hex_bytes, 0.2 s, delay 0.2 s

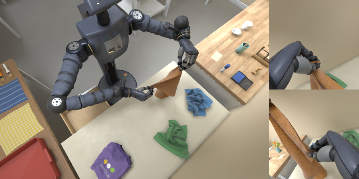R 121 754 323, 76 30 58, 63 -14 -76, 0, tips 15 40 126, 22 53 127, 3 50 125, -13 47 122, -28 49 109. L 242 541 345, -15 74 -66, -42 56 72, 0, tips 17 -38 125, 22 -51 126, 5 -49 125, -13 -47 121, -27 -49 109. Base. Camera 1839, 2 92 38, 100 -2 0

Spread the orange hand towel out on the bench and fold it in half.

85781366289A6F5748FFF8008008008008008008008008008008008008008008007FD85680C7BF909709FFF800800800800800800800800800800800800800800800800800800
